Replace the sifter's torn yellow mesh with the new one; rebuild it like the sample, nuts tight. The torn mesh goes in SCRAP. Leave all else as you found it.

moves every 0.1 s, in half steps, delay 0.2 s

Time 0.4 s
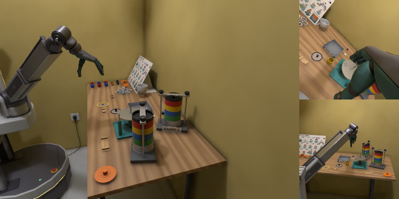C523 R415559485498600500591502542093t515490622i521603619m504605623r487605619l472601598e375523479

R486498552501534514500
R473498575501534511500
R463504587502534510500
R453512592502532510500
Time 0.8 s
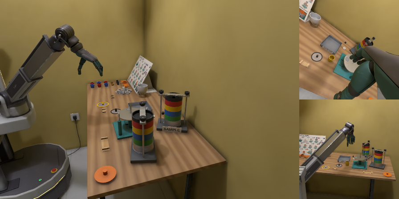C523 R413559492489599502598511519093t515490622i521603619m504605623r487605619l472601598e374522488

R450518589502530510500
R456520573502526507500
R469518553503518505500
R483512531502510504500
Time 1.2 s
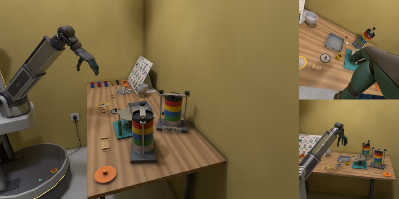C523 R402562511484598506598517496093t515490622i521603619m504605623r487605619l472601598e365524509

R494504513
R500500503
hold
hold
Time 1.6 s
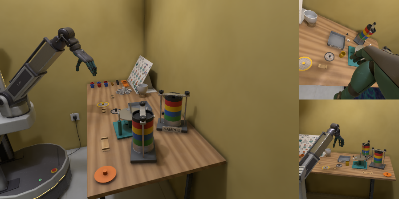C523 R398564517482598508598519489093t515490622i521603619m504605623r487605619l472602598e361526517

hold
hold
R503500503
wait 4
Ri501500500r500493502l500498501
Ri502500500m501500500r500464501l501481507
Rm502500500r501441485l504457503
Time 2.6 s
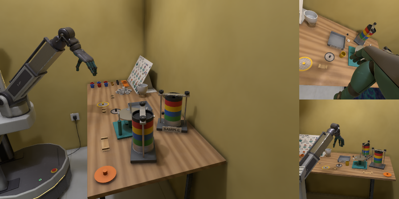C523 R399564517482598508598519489093t515490622i521603619m504605623r487605619l472602598e362526517

Ri502500500m502500500r503438464l509439482
Rr505460461l509450468
Rr503483471
Rl503492483
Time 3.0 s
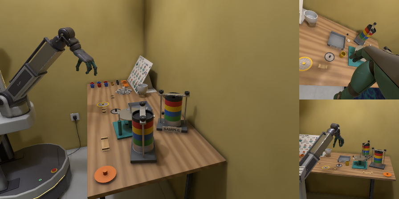C523 R399564517482598508598519489093t515490622i523603619m506605623r488549608l475560603e362526517

hold
R501498501r500499497
R501492501l501500498e500492500
R501484501e500484500
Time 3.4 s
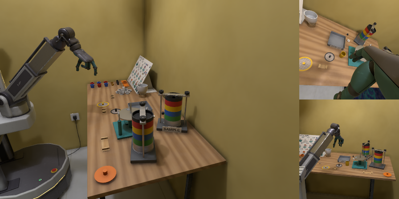C523 R399564517482598508598519489093t515490622i524603619m506605623r491532580l481533573e362526517

R501476501l501500499e500476500
R501468501e500468500
R501460501e500460500
R503454503e500454500
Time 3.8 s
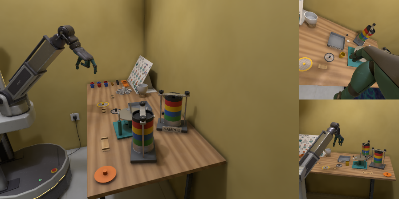C523 R399561517482598508598519489093t515490622i524603619m506605623r491531578l481533571e362523517

R503456503e501456499
R501458501e500458500
R501460501500502500500e499460499
R501464501e500464500
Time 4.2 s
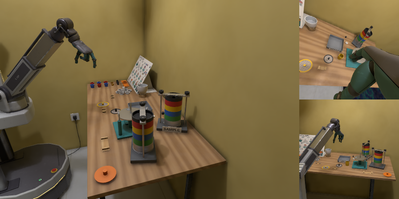C523 R399551517482598508598519489093t515490622i524603619m506605623r491531578l481533571e362513517

R501460501e500460500
R503458500e501456499
R501454501e501454499
R501452501e500452500
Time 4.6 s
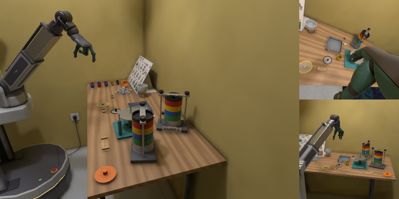C523 R399542517482598509598519489093t515490622i524603619m506605623r491531578l481533571e362504517

R501454501e501454499
R501456501e501456499
R503456503e501456499
R503454503e501454499
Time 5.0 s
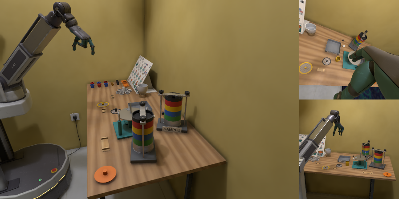C523 R399532517482598509598519489093t515490622i524603619m506605623r491531578l481533571e362494517

R501454501e501454499
R501454501e500454500
R501456501e501456499
R501456501e500456500
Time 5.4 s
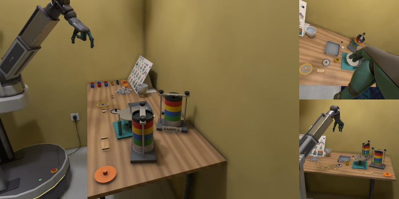C523 R399522517482598509598519489093t515490622i524603619m506605623r491531578l481533571e362484517

R501456501e501456499
R501456501e501456499
R503454503e501454499
R503454503e501454499
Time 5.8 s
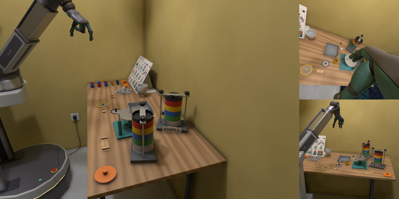C523 R399512517482598509598519489093t515490622i524603619m506605623r491531578l481533571e362474517

R501454501e501454499
R501454501e501454499
R501456501e501456499
R501458501e500458500
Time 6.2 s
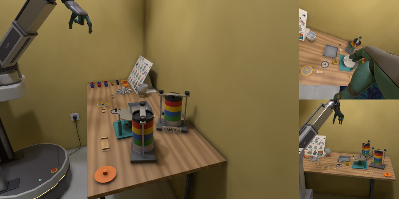C523 R399502517482598509598519489093t515490622i524603619m506605623r491531578l481533571e362464517

R503464503e500462500
R503470503e500468500
R501478501
R501486501
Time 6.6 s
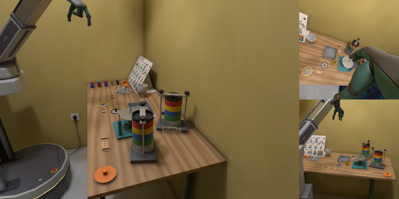C523 R399493517482598509598519489093t515490622i524603619m506605623r491531578l481533571e362455517

hold
hold
hold
hold
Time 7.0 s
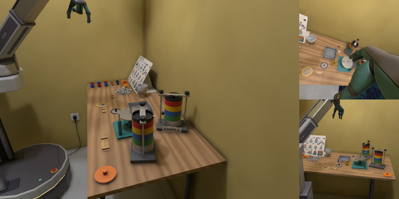C523 R399490517482598509598519489093t515490622i524603619m506605623r491531578l481533571e362452517

B503494500
B509485500
B515474500
B521465500
B525458500
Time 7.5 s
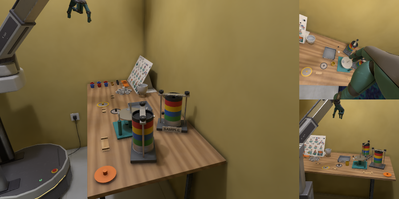C523 R400490516483598508598518488093t515490622i524603619m506605623r491531578l481533571e364452515

B528452500
B531447500
B533444500
B533443499
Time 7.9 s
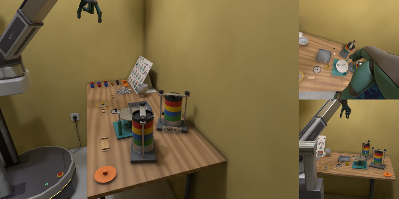C523 R419490505482598509598519488093t515490622i524603619m506605623r491531578l481533571e382452504

B532444499
B531448500
B528453500
B524459500
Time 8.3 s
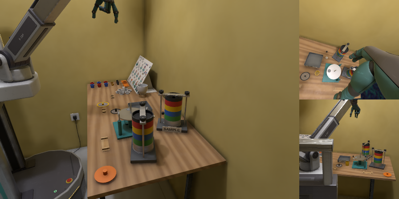C523 R443490490482598509598519488093t515490622i524603619m506605623r491531578l481533571e406452489

B519467500
B513477500
B507488500
hold
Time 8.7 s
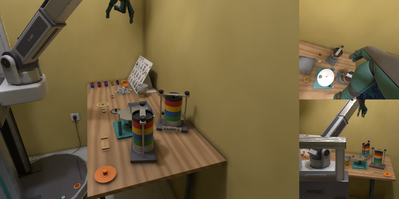C523 R461490478482598509597519488093t515490622i524603619m506605623r491531578l481533571e424452478

hold
hold
hold
hold
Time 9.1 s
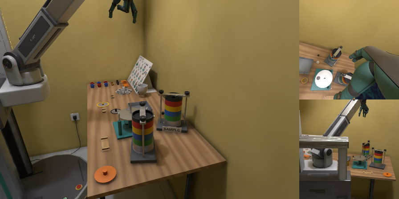C523 R463490477482598509598519488093t515490622i524603619m506605623r491531578l481533571e426452477

hold
hold
R519494490500508500500t500503500i500498501m500497500
R543490476499518499500t500507500i500495502m500493500
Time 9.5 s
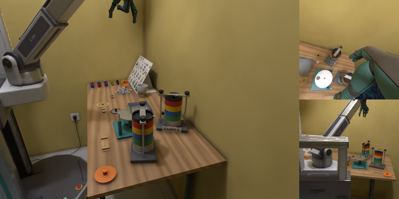C523 R464490477482598509598519488093t515490622i524603619m506605623r491531578l481533571e426452477

R564492461497530497500t500510500i500492503m500490500
R576498447497540497500t500511500i500490503m500489500
R577512437497548495500t500511500i500489502m500489500
R570530434494556495500t500511500i500489501m500489500
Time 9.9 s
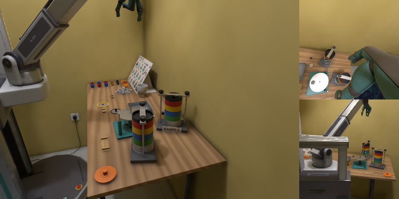C523 R473488471485598511594518472084t515498622i524597621m506597623r491531578l481533571e433450475

R559552437494560495500t500510500i500489501m500489500
R550568443493564496500t500508500i500489500m500489500
R541580451493566496500t500506500i500489500m500489500
R536588460491566498500t500505500i500496500m500495500
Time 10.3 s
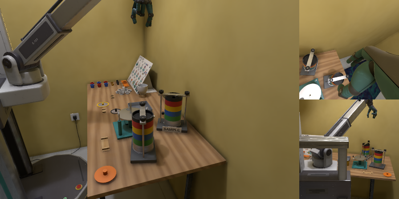C523 R488496457493599513575514436058t515511622i524584623m506584623r491531578l481533571e447455470

R528594466491564498500t500506500i500496500m500495500
R522598472490564499500t500507500i500497500
R511602475492566501500t501509498i499491499m500491498r500500498l501500499
R501604477493564502500t500496500i500499500m500499500r500500499l501500500
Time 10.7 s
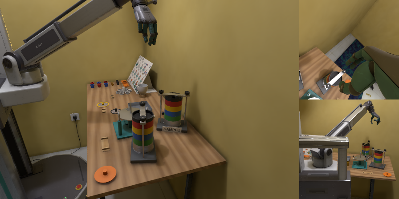C523 R495515447500600510536509407043t515518622i524576623m506575623r491531578l481533571e458472471

R492604482493560502500t499497500i500501500
R484604488493556502500t499499501
R477604499495552503500i500501500
R474602509496546504500t500503500
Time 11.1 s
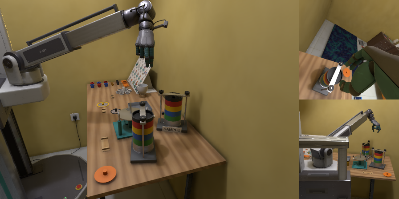C523 R495538442502600504490504401040t515518622i524573623m506573623r491531578l482532570e468492473

R473598516497540503500
R474592520497534503500
R479574521497526503500
R485552516499518501500
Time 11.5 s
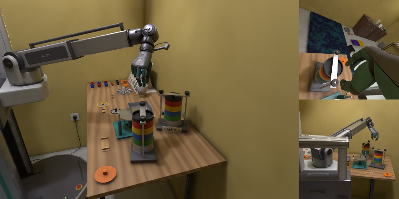C523 R489560444501600501458501409037t515521622i524574623m506573623r491531578l482532570e472512474

R492526509
hold
hold
hold
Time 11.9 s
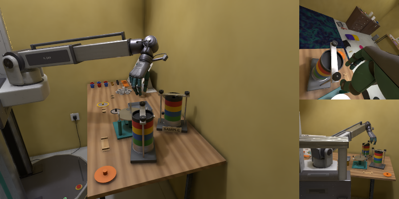C523 R486570447500600500448500414037t515521622i524574623m506573623r491531578l482532570e472523476

hold
R503522500
R504544498t500502500m500498500
R505554497t500505500i500496500m500495500
R504550498t500509500i500493500
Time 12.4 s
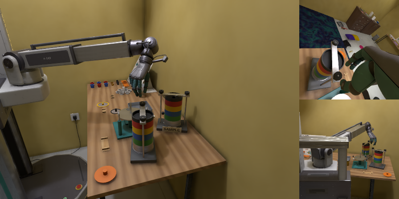C523 R486573446500600500449500414037t515521622i524574623m506573623r491531578l482532570e473525476

R501542499t500505500i500490500m500495500
R500530500t500505500i500496500m500495500
R500516503t500504500i500496500m500495500
Rt500506498i499498499m500498499
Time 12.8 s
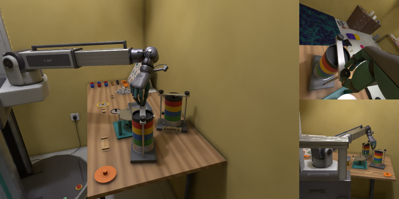C523 R486583446500600500449500414024t515528622i524566623m506568623r491531578l482532570e473534476

Rt501511496i499495499m500496498r500499496l501499497
Rt502517494i498491498m500493497l502499496
Rt502516494m500492497r500499496
Rt502517494i499489498m500491497r500499496l502500496
R500500500500494500500r500499496l501499496
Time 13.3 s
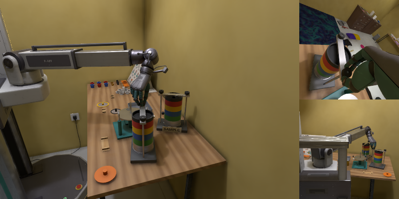C523 R486584446500600500449500414021t515530622i524566623m506566623r492531576l482532568e473536476

R499500501501454501500r500499496
R499500501501412501500r500499496l501499496
R497500500500394500500t501514495i498491498m500494498r500499496l501500496
R499500499500390500500t499516495i498490498m500494498r500499496
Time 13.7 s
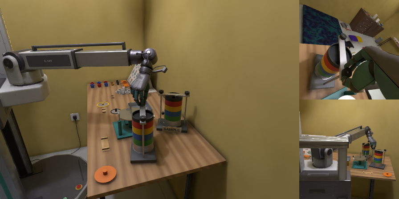C523 R486584446500600500461500408020t516530622i524566623m506565622r492529572l483531563e469536477

R499500499500388500500t499517494i498489497r500499496l500500498
R500500500501388499500r500500496l500500498
R501500499501388499500t498517494l500501498
R501500499501390499500
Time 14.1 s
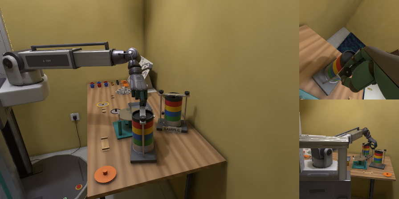C523 R486584445498600500540501408020t517530622i524566623m506564622r492528568l483530559e448536474

R501500499501390499500m500493497r500500497
R501500499501388499500
R503500497503388497500
R504500498503388500500t499512496i499492498m500495498
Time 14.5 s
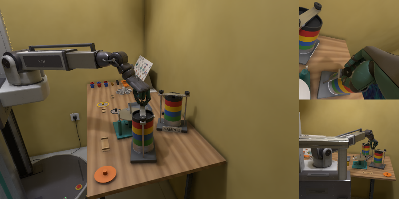C523 R486584445498600500594502467020t516531622i524566623m506565623r492528565l483531556e436536459

R504500498503388500500t500504499i500497500m500498500r500501500
R504500498503404500500t501500500i500501500m500501500r500500501
R503500500503480500500t500499500i500501500
R500502500501562501500i500501500m500502500
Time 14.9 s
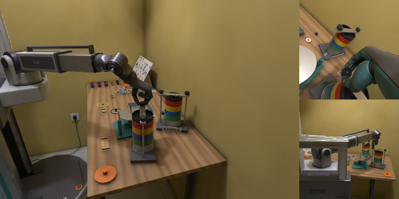C523 R486584445500600499588501548021t516530622i524566623m506565622r492528564l483531556e442535440

R497500503500602500500t499500500i500501500r500500499
R497500503500612500500t500498500i500503500m500504500r500500499
R499500504500612500500t500497500i499504500
R502498504499612499500
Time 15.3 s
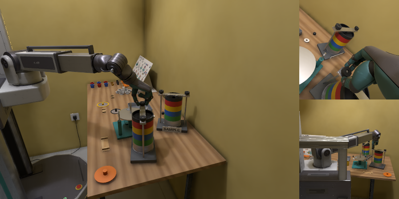C523 R486584445499600500597501525024t516528622i524569623m506567623r492528565l483531557e438536445

R502498504497612500500t500497500i500501500r500500503l500500502
R502498504497612500500i500499500m500501500r500499505l500499506
R502498504497612500500r499502508l499500510
R504498504497612500500t499502500i500496500m500499500r499503510l499501512
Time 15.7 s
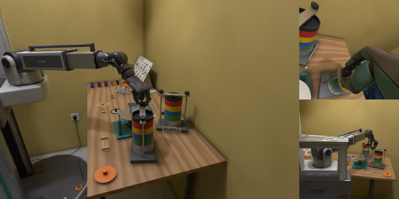C523 R485584445499600501584502446031t516525622i523572623m506570623r492528565l483531557e437536464

R504498504496612502500t499505500i500493500m500496500r499503508
R503500503496614502500i500493500
R503500503499614501500t500505500m500496500l500501502
R503500503499598501500t500504500i500498499m500496500
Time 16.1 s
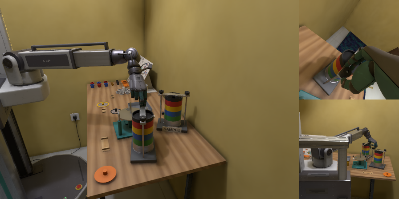C523 R485584446500600501517501401028t515526622i524569623m506569623r492531577l482531569e453536476

R503498503499520504500t501504499i499494499m500499500r500500499
R501498501500438503500t502510496i499491498m500497498r500499496l501500498
R499498501501398501500t503515494i499488497m500494497l502499496
R500498500500390500500t502516494i499488497m500493497r500499496
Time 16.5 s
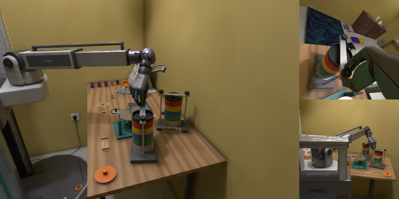C523 R486584446500600500463500407022t514529622i524567623m506566623r491531578l482532570e468536477

R500498500500388500500t502516494i498487497r500499496l502500496
R500498500500388500500r500499496l502499496
R501498499501388499500r500499496
R501498499501388499500r500499496l501499496
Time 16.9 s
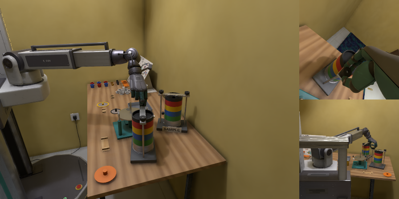C523 R486584445499600501540501408020t515531621i525566623m507565622r492530574l483531566e448536474

R503498500501388499500
R503500500501390499500t502515495i498486497r500499496l500500497
R503500500503390500500r500499496l500500498
R503500500503388500500t501512496i498490498m500496499
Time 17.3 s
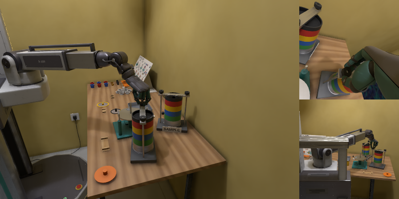C523 R486584445498600499595501467020t515531621i524566623m507565622r492529571l484530561e436536459

R504500501503386500500t500504499i499497500m500499500r500500501l500500501
R504500501503394500500t500500499i500501500m500501500r500501502
R504500501504434501500t500499500
R501500501504476501500i500501500m500501500
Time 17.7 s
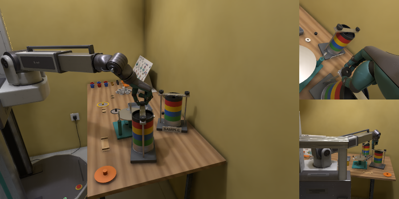C523 R486584445500600499588501547020t515530621i524566623m507565622r492528568l483530559e442535440

Rt500499500i500501500m500502500
Rt500498500i500503500m500503500
Rt500497500i500504499m500504500
Rr500500501l500500502
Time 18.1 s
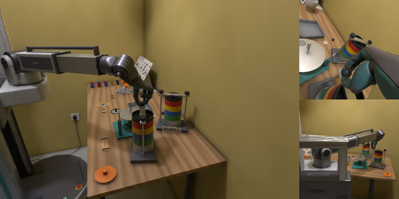C523 R486584445500600500571500571024t515528621i524568624m506566622r492529570l483530560e447536434

R501500501499510501500t500498500r500501503l500500504
R500500500499550501500i500501500m500501501r499502505l499501508
R499498501497590500500t500499500i500499500r499502505
R497498503499608499500
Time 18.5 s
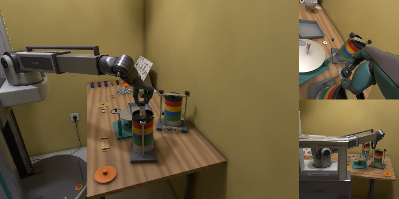C523 R487584445500600500573500569030t515526621i524572623m507570622r492529571l483530561e447536434

R497498503499612499500r500500502
R499498504499612499500l500501502
R500498506497612497500r500500501l500501502
R502498504496612499500l500501502
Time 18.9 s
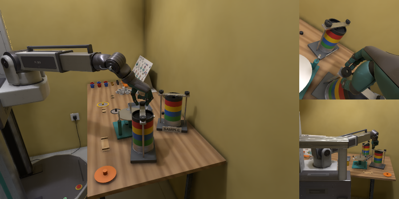C523 R486584444498600501600502502031t515525621i524571623m507571623r491531577l482531568e436536450

R502498504497610500500l500501502
R502498504497610500500
R503498503497612500500t500501500m500498500
R503498503496614502500t500504500i500496500m500495500
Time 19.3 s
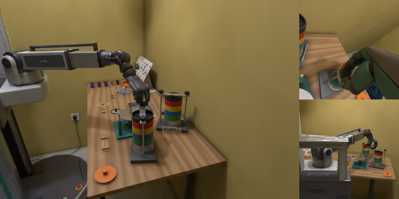C523 R485584445499600501570502428031t515525621i524571623m507571623r491531578l482532569e440536468

R503500503496614502500m500495500
R504500504497612500500m500495500
R503500503499590501500t500503500i500496500
R501498501500510503500t500498500m500498500
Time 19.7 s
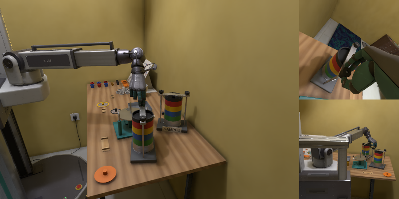C523 R486584445500600501494501400025t515527621i524568623m507567623r491531578l482532570e459536477

R500498500500432503500i500496500m500499499
R497498500499396501500t502506498i499499499m500495498r500500498l501500500
R500500500500390500500t502514496i499495498m499493497r500499496l501499497
R500500500500388500500t502519495i498492498m499491497l502499496
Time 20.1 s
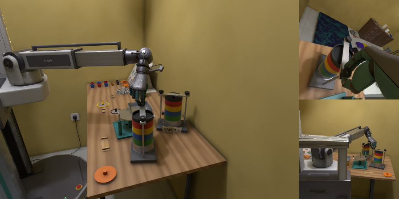C523 R486584445500600500481500402024t514527622i524566623m507565623r491531578l482532570e463535477

R503498500500388500500t501517495i499491498r500499496
R503500500501388499500t501515495r500499496l502500496
R503500500501390499500t500514495i499490498r500499496l501499496
R503500500501390499500r500499496l501499496
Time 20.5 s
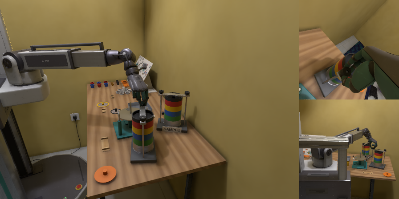C523 R485584445498600500560501420019t516530621i524567623m506563622r491530575l483531566e443536471

R503500500503388500500r500499496l501499496
R503500500503388500500r500499496
R504500501503388500500t500510497i499493499m500494498r500500498
R503500503503388500500t500503499i500498499m500498499r500500501l500500501
